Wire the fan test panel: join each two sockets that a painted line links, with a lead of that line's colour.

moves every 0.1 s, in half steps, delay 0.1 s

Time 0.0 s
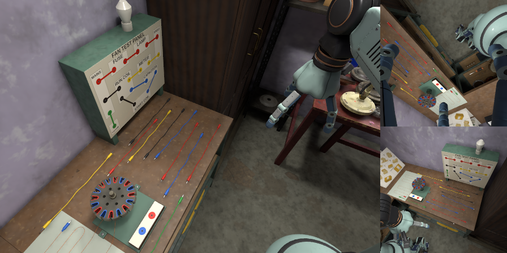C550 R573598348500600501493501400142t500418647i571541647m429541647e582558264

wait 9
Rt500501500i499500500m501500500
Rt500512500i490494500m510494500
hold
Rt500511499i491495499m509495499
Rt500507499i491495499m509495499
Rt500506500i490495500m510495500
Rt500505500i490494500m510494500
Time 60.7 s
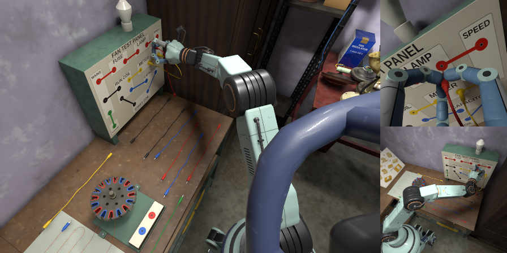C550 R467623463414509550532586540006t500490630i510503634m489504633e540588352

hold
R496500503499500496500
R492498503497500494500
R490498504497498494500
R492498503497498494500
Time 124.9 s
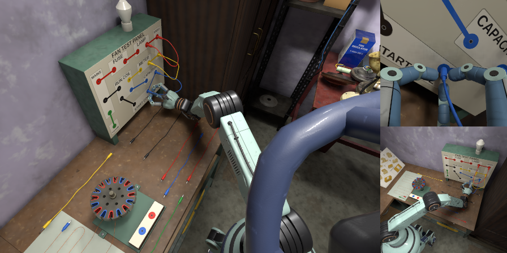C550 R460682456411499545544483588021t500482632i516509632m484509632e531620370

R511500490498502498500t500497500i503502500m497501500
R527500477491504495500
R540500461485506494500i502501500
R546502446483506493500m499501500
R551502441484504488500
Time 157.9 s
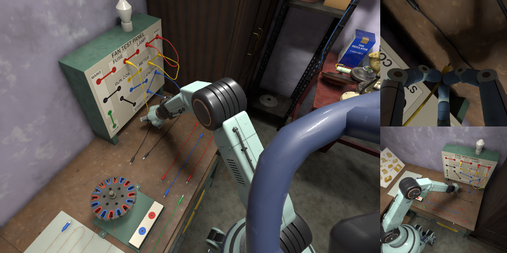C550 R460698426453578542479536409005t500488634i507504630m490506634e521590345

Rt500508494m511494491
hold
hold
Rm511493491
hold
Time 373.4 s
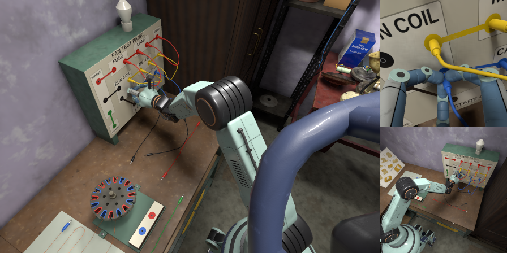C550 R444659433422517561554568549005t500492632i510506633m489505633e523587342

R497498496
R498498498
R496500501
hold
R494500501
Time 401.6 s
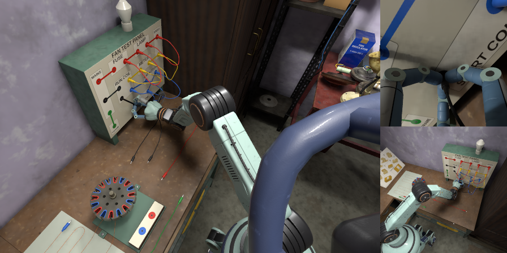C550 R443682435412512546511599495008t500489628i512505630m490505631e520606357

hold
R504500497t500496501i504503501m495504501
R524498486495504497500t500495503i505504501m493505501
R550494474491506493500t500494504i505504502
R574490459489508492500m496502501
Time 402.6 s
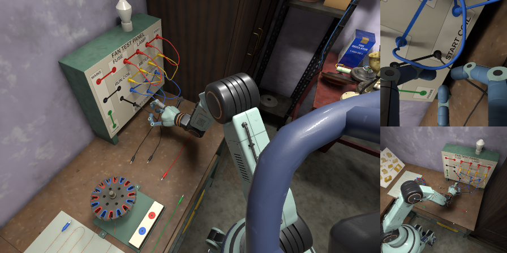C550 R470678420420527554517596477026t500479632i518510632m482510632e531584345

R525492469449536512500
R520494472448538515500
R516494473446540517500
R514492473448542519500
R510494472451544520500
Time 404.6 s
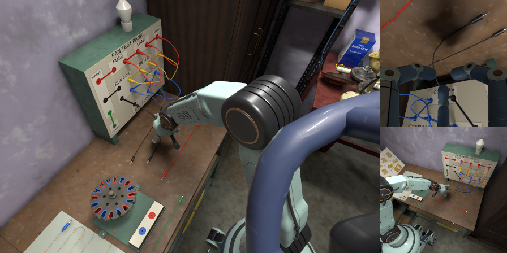C550 R478681393478590538403475504026t500479632i518510632m481510632e532568318

R490514489467560509500
R490514489469560509500
R490516489469560507500
R490516491468560505500
R489516492468562503500
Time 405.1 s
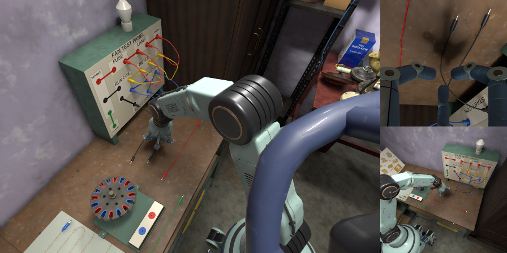C550 R476685389487597519425478562026t500479632i518510632m481510632e527573325

R489516492468560503500
R487518494468560501500
R485520496467560499500
R482520499467560497500
R482520503467560497500
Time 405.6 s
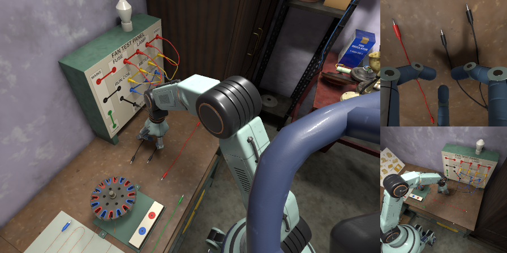C550 R472690387491599495472503596026t500479632i518510632m481510632e521582334

R483524505467558495500
R484528503466556493500
R486534498472540492500
R489540494481522493500
R494546487487508494500
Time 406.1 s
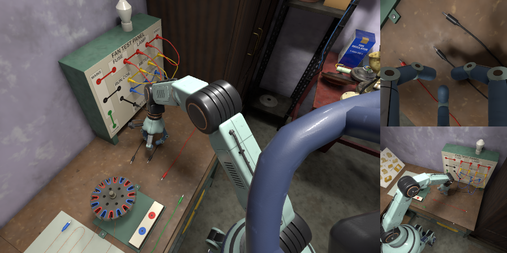C550 R468697386489595471519530593026t500479632i518510632m481510632e517594345

R496544487493500495500
R498528490
R500508498498500500500
hold
R500500500
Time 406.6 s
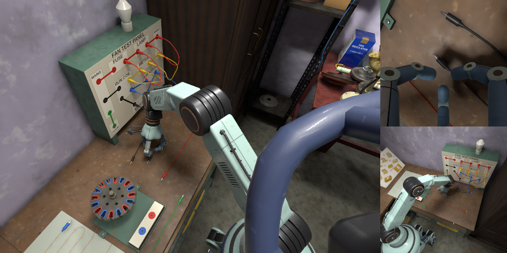C550 R467705384491594466521535591026t500479632i518510632m481510632e514598347

R500502498
R497514492502506500500
R494528487502514500500
R493534483500518500500
R493532485500516500500
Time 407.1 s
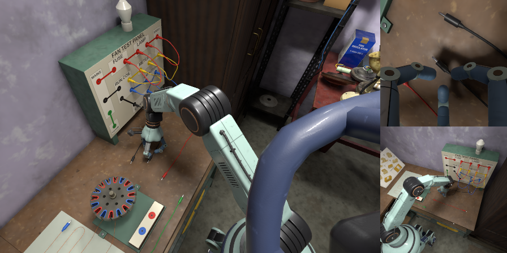C550 R466709382489594468527534590026t500479632i518510632m481510632e514599346

R496528490500510500500
R497520496
R500510498
hold
Ri501501501m500501501
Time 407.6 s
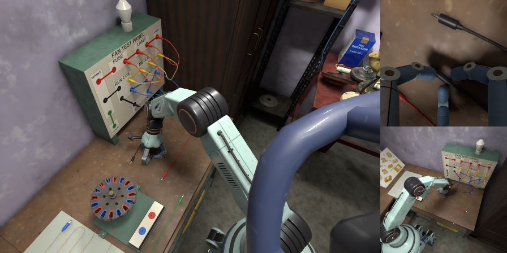C550 R465714381487594468533534588025t500479632i518510632m482510632e513600347

R500504500t500505500i497498501m504499501
Ri496498501
Rm504499501
Rt500498500i496498500m504498500
Ri496498500m504498500
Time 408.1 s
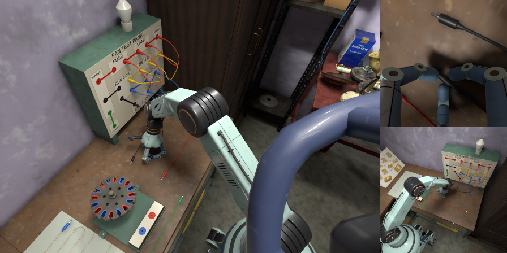C550 R465714381487594468533534588017t500484632i514508632m485508632e513600347

Ri496498500
Ri496498501m504498501
Rt500501500i499500500m501500500
Rt500504499i497499498m503499498
Ri496499497m503499497
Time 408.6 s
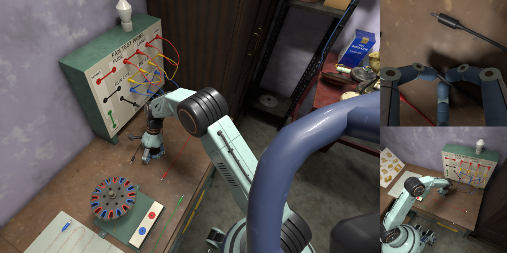C550 R465714381487594468533534588013t500482632i511505632m488506632e513600347

hold
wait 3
R500484500502500502500
R500466500503502506500
R500456500504512512500
R500454500505526517500
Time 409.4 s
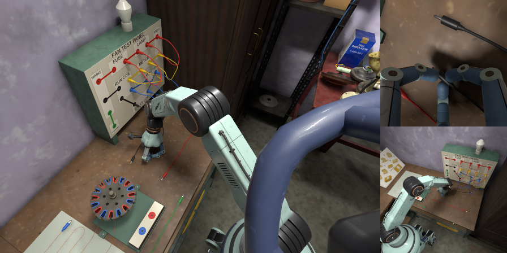C550 R465709381484594470533534588012t500483632i511505632m488506632e515595345

R500454500508540525500m504500498
R498452502509552531500
R495454505511556529500
R489460508510556527500
R484468511508554523500
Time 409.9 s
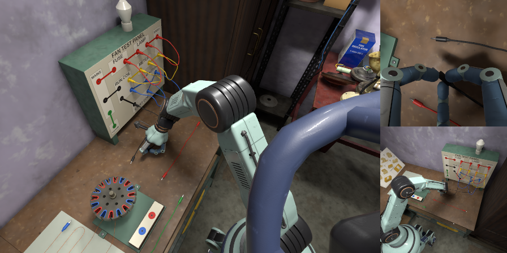C550 R463697382452587491559539571012t500484632i511505632m489506632e525580334

R481476517503550520500
R477484522497548521500
R476492524491546522500
R476498526484544527500i496500497
R476504526481540532500
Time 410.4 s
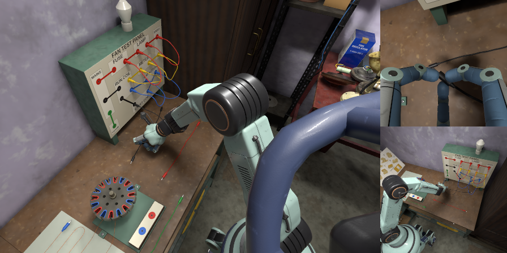C550 R457692388437576515575554538012t500484632i511505632m489506632e526578332

R476510528478540536500
R477516530477538542500
R477520530479538548500
R477522530484538553500
R472524529491536556500
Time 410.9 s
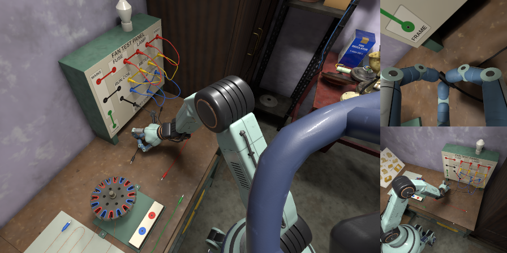C550 R450695396419553527554584499012t500484631i511506632m489506632e520589342

R467526532499534555500
R463528532505526544500
R458530527509516531500
R457526523509506519500
R462522518508500509500
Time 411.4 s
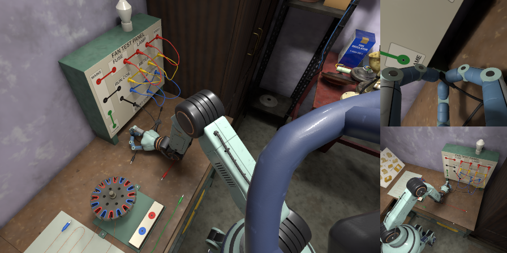C550 R439701404413519546517598491012t500484631i511506632m489506632e509610350

R479512509
hold
Rm504500498
hold
R496500501t500501499i494499497m505499497
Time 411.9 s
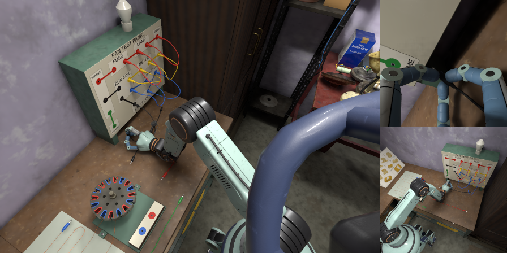C550 R436703406413516546514599493012t500484631i511506632m489506631e507613351

R487500506t500504497i490497494m509497494
R480500511500500502500t500506496i488495492m511495492
R476500514
R476498512
R487492506503498506500
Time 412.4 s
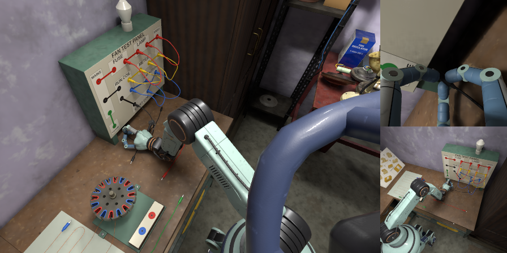C550 R431703408412515546514599494011t500485631i511505631m489506631e506615351

R498484500506498509500i488496492
R506482499506500511500
R506480499506500513500
R504480497506500513500i490495492m511495492
R504480497506500513500m511496493
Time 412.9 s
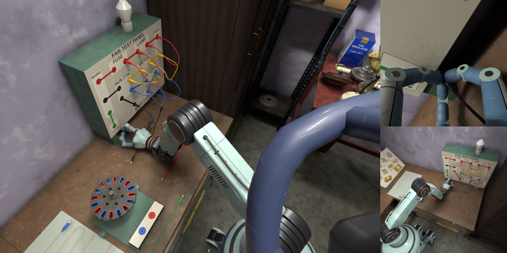C550 R431698409411505546504600498007t500490628i510504631m488504631e506616352

hold
Ri490497493
hold
R500500500
hold
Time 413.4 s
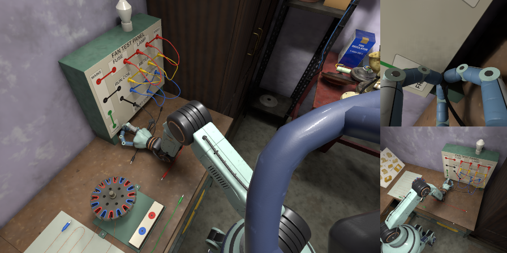C550 R431697408411500546500600500007t500489628i511504631m489504631e505617352

hold
hold
Rm510496493
R508498497500500498500
R524494486495502497500
R541484481497504492500t500502499
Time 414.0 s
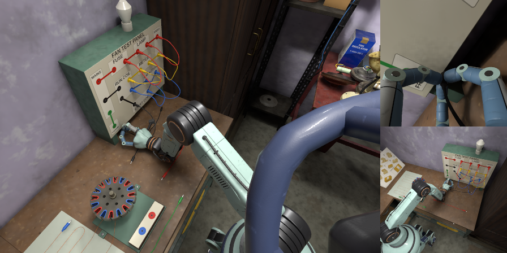C550 R432697408411501546501600500007t500489628i510504631m489504631e506615352

R552464483505504483500
R552444494516504475500i491497494
R538422512532502470500
R524408524545498468500
R519408527547498468500
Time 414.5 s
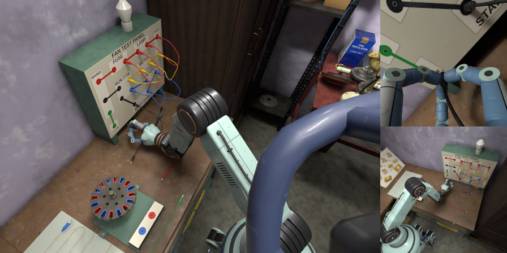C550 R444682407414510550521596516007t500489628i510503631m489503631e516595345

R519414527545498468500
R512422524541498475500
R500434524532498485500
R483456521521498492500
R477472518512498500500
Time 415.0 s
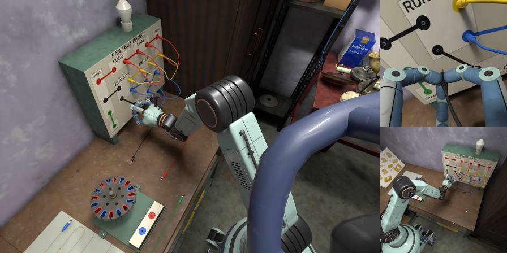C550 R447661414415510552540577549007t500489628i510503631m489503631e523584339

R485488509
R494496503
hold
Rt500502498
R498502500
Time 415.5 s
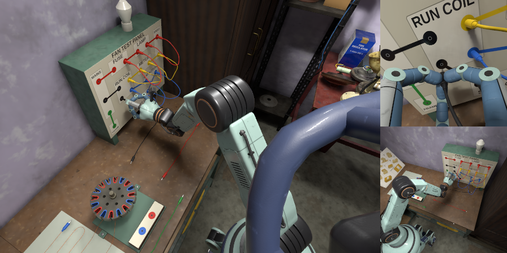C550 R444659416415508552539576552007t500489628i510503631m489503631e523584339

R494502503500500502500
R491502506
R489500506498500502500i491497495
R489498506
R487500508500500502500
